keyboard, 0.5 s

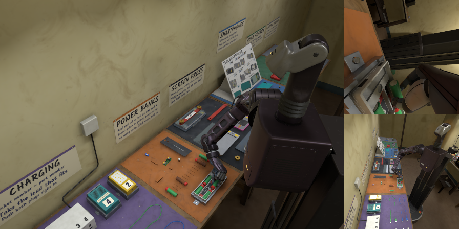R 224 1023 782, -29 79 -55, 78 -14 -61, 7, tips 13 25 104, 13 51 105, 6 38 53, -9 36 47, -18 35 43. Base. Camera 1885, 1 62 79, 100 -2 0

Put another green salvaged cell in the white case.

> z8 thumb 0 -8 1 index -1 10 1 middle 0 -1 4 ring 0 -1 2 little 0 0 1
